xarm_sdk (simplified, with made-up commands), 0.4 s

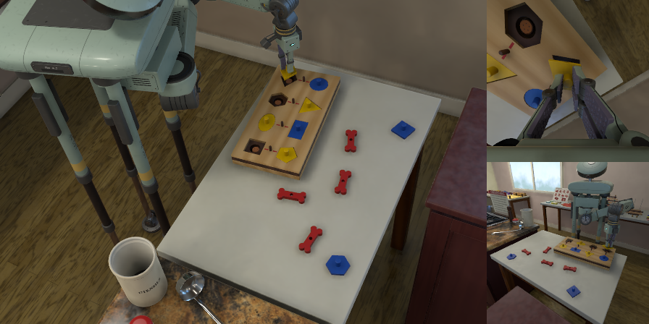R 519 230 103, 1 0 -100, -58 82 0, 13. Base. Camera 850 -1255 1501, -22 59 -78, 97 22 -10
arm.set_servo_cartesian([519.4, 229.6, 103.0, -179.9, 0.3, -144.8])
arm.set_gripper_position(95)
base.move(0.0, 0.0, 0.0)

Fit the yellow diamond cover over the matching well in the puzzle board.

arm.set_servo_cartesian([519.3, 230.6, 94.0, -180.1, 0.1, -145.4])
arm.set_gripper_position(59)
base.move(-0.1, 0.1, 0.0)
